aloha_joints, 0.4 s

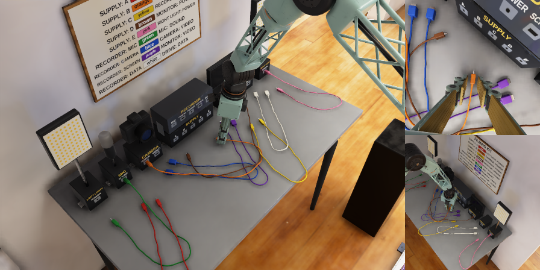R joints 5 58 94 17 21 -54, 907 -39 30, 14 10 -99, 55 -83 -1, 28. Torso joints 221. Base. Camera 211 726 1168, 49 -46 -74, -72 -69 -4
[0.086, 1.009, 1.646, 0.303, 0.373, -0.950, 0.16, 0.221, 0.000, 0.000, 0.000]

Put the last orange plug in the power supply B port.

[0.086, 1.008, 1.651, 0.311, 0.363, -0.961, 0.00, 0.221, 0.000, 0.000, 0.000]
